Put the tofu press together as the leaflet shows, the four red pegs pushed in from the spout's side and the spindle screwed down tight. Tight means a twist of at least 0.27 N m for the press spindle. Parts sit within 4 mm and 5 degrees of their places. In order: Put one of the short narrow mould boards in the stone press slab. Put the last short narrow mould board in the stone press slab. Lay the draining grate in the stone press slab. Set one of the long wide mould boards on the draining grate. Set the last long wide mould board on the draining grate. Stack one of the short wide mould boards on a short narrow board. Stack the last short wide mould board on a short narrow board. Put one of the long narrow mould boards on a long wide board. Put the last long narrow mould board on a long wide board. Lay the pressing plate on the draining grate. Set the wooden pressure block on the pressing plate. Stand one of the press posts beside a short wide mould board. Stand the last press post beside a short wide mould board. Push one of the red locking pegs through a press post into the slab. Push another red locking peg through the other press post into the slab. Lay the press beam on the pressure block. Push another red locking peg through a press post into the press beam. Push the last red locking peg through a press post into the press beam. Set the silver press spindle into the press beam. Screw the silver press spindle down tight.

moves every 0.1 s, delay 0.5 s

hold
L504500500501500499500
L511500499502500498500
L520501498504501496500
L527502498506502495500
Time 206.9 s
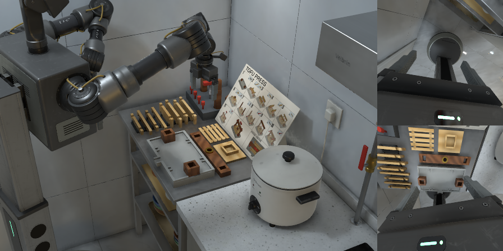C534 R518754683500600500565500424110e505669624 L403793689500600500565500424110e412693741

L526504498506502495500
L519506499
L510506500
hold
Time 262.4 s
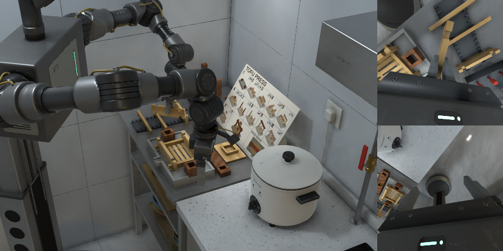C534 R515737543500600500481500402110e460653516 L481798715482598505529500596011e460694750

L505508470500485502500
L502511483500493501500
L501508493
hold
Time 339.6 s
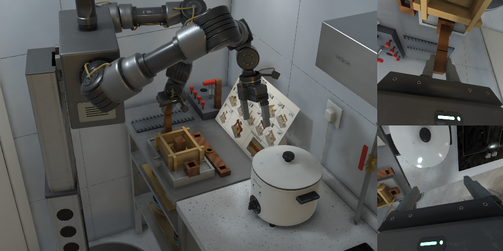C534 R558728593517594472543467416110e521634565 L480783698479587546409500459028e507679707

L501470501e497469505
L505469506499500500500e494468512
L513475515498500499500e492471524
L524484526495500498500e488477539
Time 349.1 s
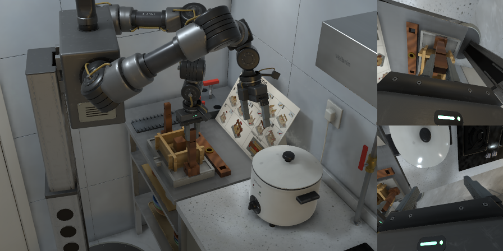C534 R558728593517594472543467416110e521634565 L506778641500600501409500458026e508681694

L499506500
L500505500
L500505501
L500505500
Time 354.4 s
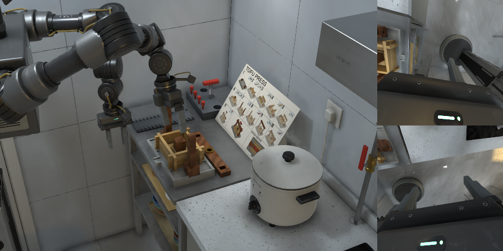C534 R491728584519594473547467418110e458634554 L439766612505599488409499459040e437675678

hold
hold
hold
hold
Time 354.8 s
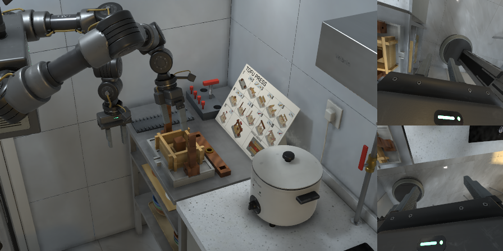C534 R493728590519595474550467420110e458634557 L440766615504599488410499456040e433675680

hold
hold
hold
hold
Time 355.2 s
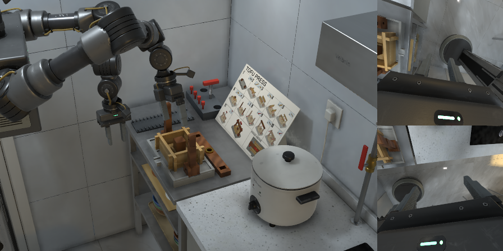C534 R492728593520594474552467421110e459634561 L439766618505599488411499454040e431675682

hold
hold
R500501500 L500501500
R500503501e500504500 L500504501e500504500
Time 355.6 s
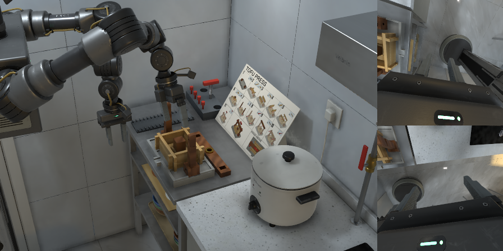C534 R493728593520594474551467421110e459634560 L439766617505599488411499454040e431675682

R499508501e500508500 L500508501e500508500
R500513500e500513500 L500512500e500513500
R500517500e500517500 L500516500e500517500
R500521500e500521500 L500522500e500521500
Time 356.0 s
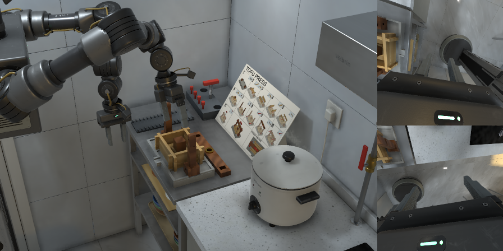C534 R493728592520594474551467421110e459634560 L439766617505599488411499454040e431675682

R500525500e501524500 L500525500e500524500
R500527500e502525500 L500527500e500526499
R500524500e501523500 L500524500e500524500
R500521500e500521500 L500521500e500522500
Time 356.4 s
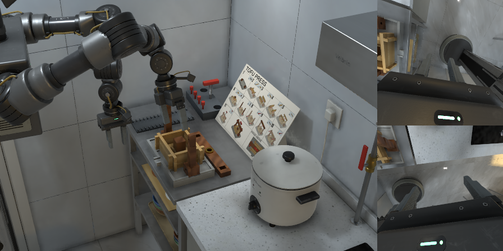C534 R492732593520594474551467421110e459637560 L439770617505599488411499454040e431678682

R500520500e500521500 L499520500e500521500
R500521500e500521500 L499521500e500521500
R499521500e500521500 L500521500e500521500
R500519500e499520500 L500520500e500520500
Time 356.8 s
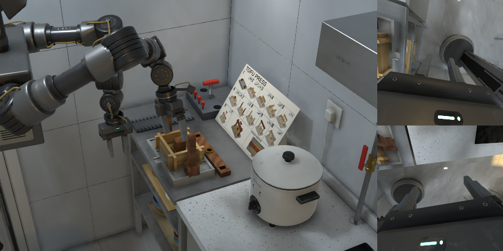C534 R493743593520594474551467421110e460647561 L439781617505599488411499454040e431688682

R500520500e500521500 L500521500e500521500
R500521500e500521500 L500521500e500521500
R499520500e500521500 L500520500e500520500
R500521500e500522500 L500521500e500521500
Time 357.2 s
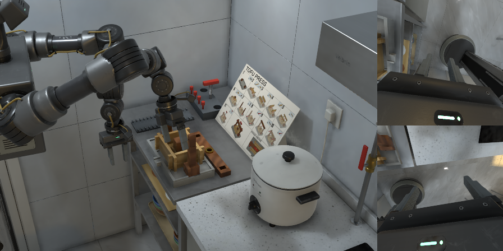C534 R493752592520594474551467421110e460656561 L439790617505599488411499454040e431697682

R500523500e500523500 L499523500e500523500
R500522500e500522500 L500522500e500522500
R499522500e500522500 L500522500e500522500
R499522501e500522500 L500522500e500522500
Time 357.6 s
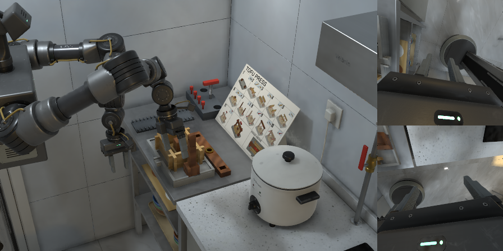C534 R493760592520594474551467421110e460664561 L439798617505599488411499454040e431706682

R500522500e500522500 L499522500e500523500
R500522500e500522500 L500522500e500522500
R500521500e500521500 L500521500e500521500
R500520500e500521500 L500520501e500521500
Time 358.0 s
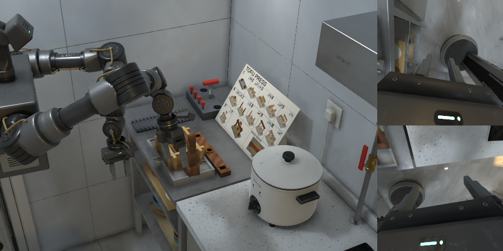C534 R493769593520594474551467421110e460673561 L439807617505599488411499454040e431715682

R500520500e500521500 L500520500e500521501
R500520500e500521500 L500521500e500521500
R500521500e500521500 L500521500e500520500
R500520500e500520500 L500520500e500520500
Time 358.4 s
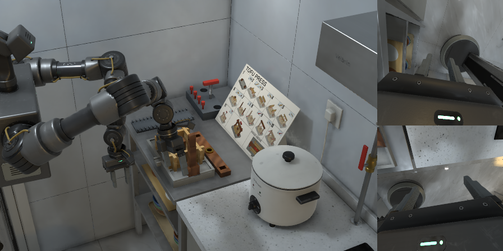C534 R493779593520594474551467421110e460682561 L439817617505599488411499454040e431724682

R499520500e500520500 L499519500e500520500
R499517500e499518500 L500517500e500518500
R500513500e497516499 L500513500e500514501
R500508500e498510500 L500508500e500509501
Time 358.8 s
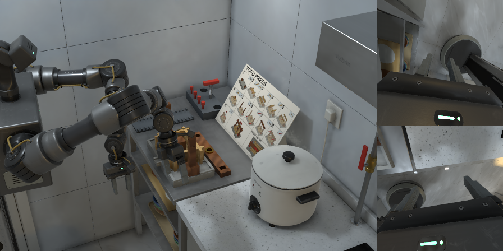C534 R493787593520594474551467421110e460691561 L439825617505599488411499454040e431733682

Re499504500
hold
hold
hold
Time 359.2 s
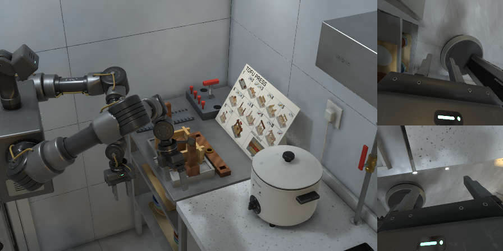C534 R493795593520594474551467421110e460699561 L439833617505599488411499454040e431741682

hold
L504498507500501500494
L510494515500501499500
L517488525501503498500
L523482533501505497500
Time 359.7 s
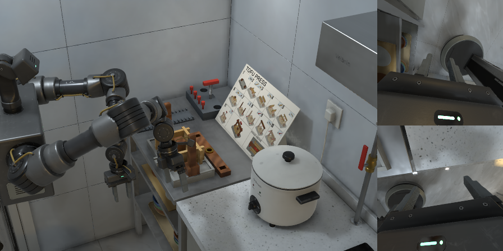C534 R493796593520594474551467421110e459702560 L439834617505599488411499454040e431743682

L529474539502508496500
L533467544503512494500
L534461545503515492500e486464531
L533458544504518491500
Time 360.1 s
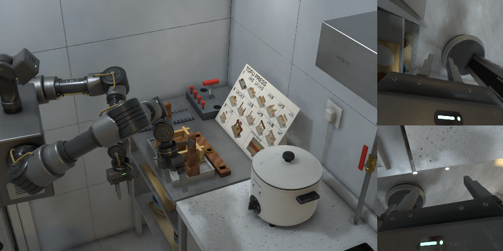C534 R493796592520594474551467421110e459702560 L442832621505599488411500455034e431742685

L533455542505519490500
L532455540506519491500
L534453540507520490500
L534455539508521490500
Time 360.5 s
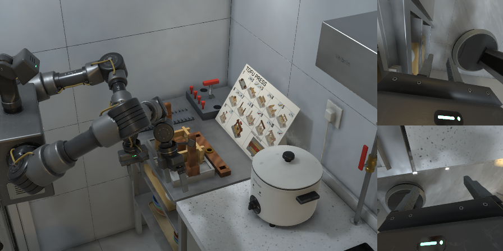C534 R493796593520594474551467421110e459702560 L454821638511599490405507468034e428734697

L537456541510522489500e482471510
L539460541512522488500e484474506
L542464544515522487500e487480503
L544469547518522486500e490486503
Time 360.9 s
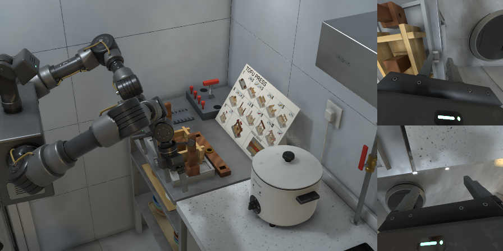C534 R493796593520594474551467421110e459702560 L468802655522597493402521496034e421719708

L544478552522522485500e493492504
L544486556525522484500e495497507
L541498559527521484500e498508514
L537507560527518485500e501521523
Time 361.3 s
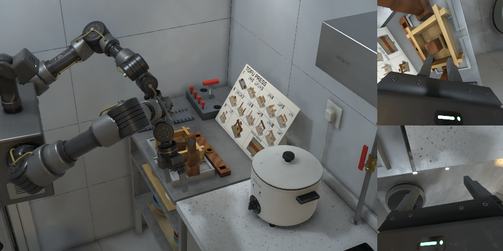C534 R492796593520594474551467421110e459702560 L484784672536593498411535530034e414707713

L531516561526515488500e501531530
L527522562524513490500e501537533
L522527561520510492500e499541534
L518530561517508493500e497543533
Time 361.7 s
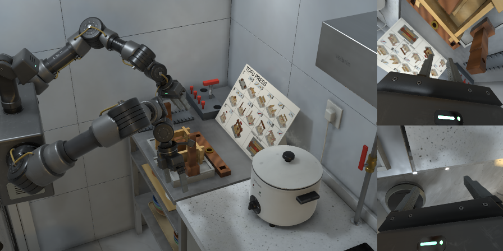C534 R493796592520594474551467421110e459702560 L502776694555582512434535567034e411703714

L514532559513506494500e495544531
L512533557510504496500e495542525
L509530550507502497500e496536518
L507526541504502498500e497533514
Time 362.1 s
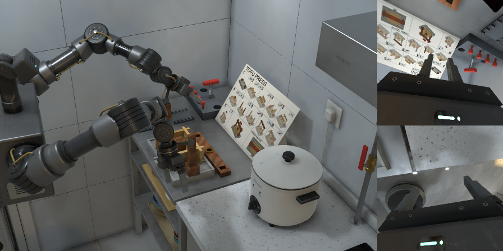C534 R493796593520594474551467421110e459702560 L514782720571566524456516588034e411714725

L504520529502501499500e497525509
L502514520
L501507509501500499500
hold
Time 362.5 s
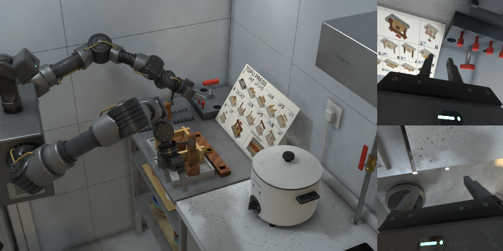C534 R493796593520594474551467421110e459702560 L520795744577557529463502593034e410731737

hold
hold
hold
L500508499
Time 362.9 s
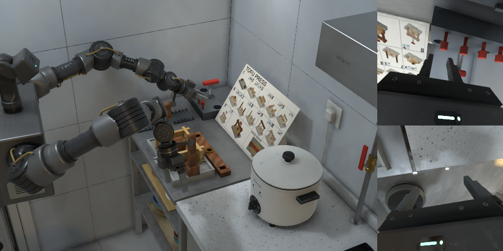C534 R493796593520594474551467421110e459702560 L522802755578555530464500593034e409741740

L500515499500501500500
L500518499
L500515500
L500510500
L500504500
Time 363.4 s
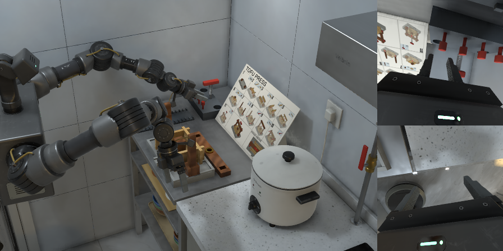C534 R493796593520594474551467421110e459702560 L522802756578554530464499593034e409742741

hold
hold
L500500500500500500474
hold
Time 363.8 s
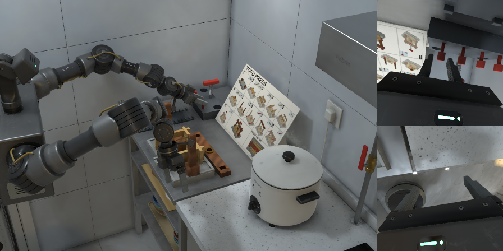C534 R493796593520594474551467421110e459702560 L522809755578555530465499594034e410746740

hold
hold
hold
hold
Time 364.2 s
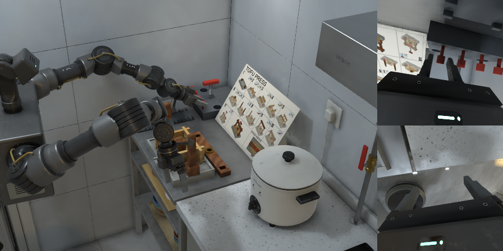C534 R493796593520594474551467421110e459702560 L522810755578554530465499594034e410747740

L500492500
L500483500
L499473500
L499468498
L501465491502501502500
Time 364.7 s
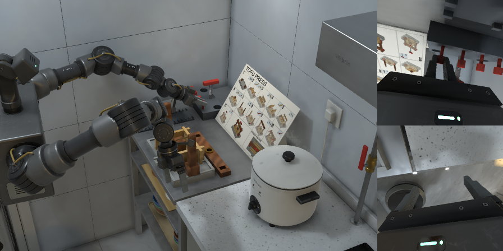C534 R493796593520594474551467421110e459702560 L522810755578554530465499594016e410747740

L503462482504503504500
L502457472509507508500
L498454466515510513500
L491459465519514518500
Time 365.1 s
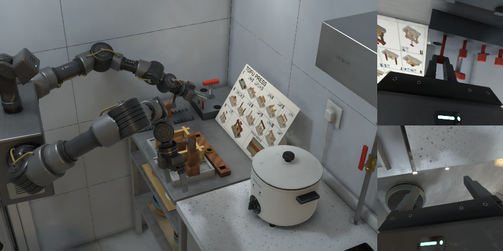C534 R493796593520594474551467421110e459702560 L522802755579554530465499594016e409743741

L485467465520517522500e507462468
L480478468520518524500e506469469
L477486471520520524500e504472471
L474493474518521524500
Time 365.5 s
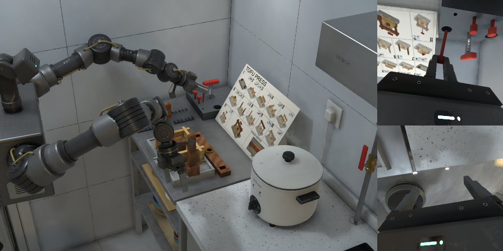C534 R493796593520594474551467421110e459702560 L523786747576558529472488595016e409732738

L471496474517522524500
L468500475515523524500
L465504476514524523500e497485488
L463507477514526522500e494487495
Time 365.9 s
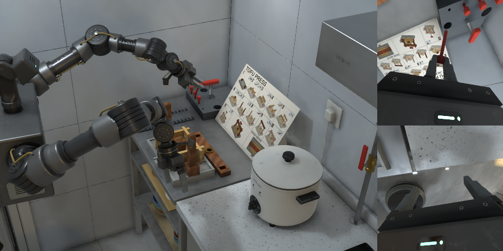C534 R493796592520594474551467421110e459702560 L516773733564570531504457590016e412716725

L462510477513528520500
L461512477512530518500
L460514478512531516500
L461516479512532514500
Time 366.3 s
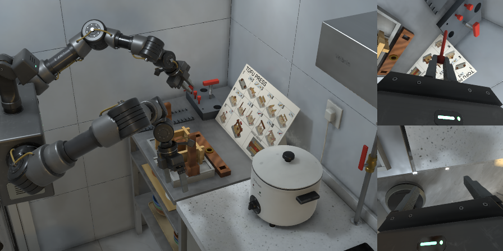C534 R493796592520594474551467421110e459702560 L504772722549582531547446570016e412706716

L462519479512532512500
L464521480512533510500
L467521481511533508500
L470523482512533506500e495501509
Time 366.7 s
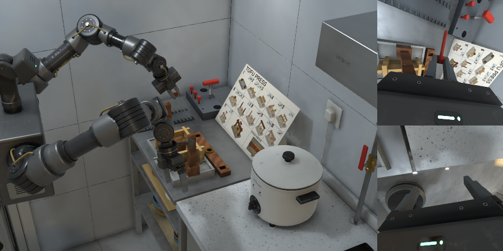C534 R493796593520594474551467421110e459702560 L489776713538587530581453534016e408700715

L472525482513534505500e501508509
L475527482514533504500
L479529482514532504500
L483535480515532505500
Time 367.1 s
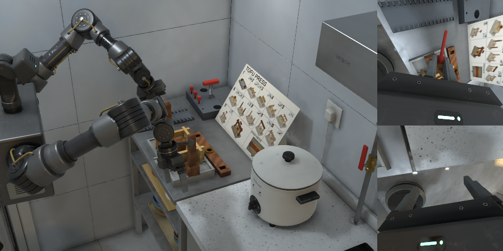C534 R493796593520594474551467421110e459702560 L473783705538588528592465485016e403695718

L486539478515530505500
L491540479512523504500
L496537482508516502500
L500529488504509501500
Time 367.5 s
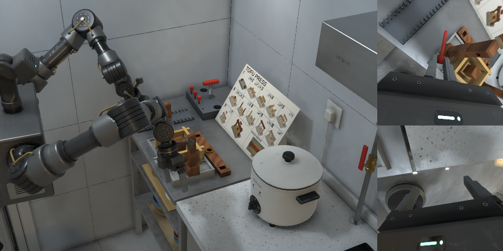C534 R493796593520594474551467421110e459702560 L462794697545586525575478438016e403697720

L501519492502504501500
L500509496
L499503498500501500500
hold
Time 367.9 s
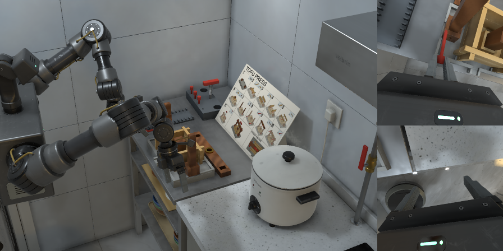C534 R493796592520594474551467421110e459702560 L458809689549584523547497412016e412705714

hold
hold
L501499501
L501498501
